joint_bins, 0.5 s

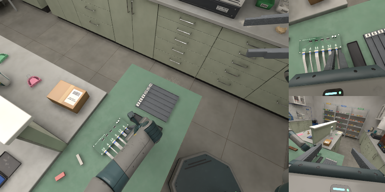R joints 51 11 -30 142 -131 88 23, 501 76 491, 47 84 -29, 88 -48 2, 128. L joints 24 76 -63 125 26 -70 -81, 444 499 30, 37 28 -89, 59 -81 -1, 15. Torso joints 863. Camera 216 501 816, 45 -15 -88, -27 -96 3

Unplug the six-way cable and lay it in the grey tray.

128 128 128 128 128 128 128 255 128 126 128 125 128 129 127 30 128
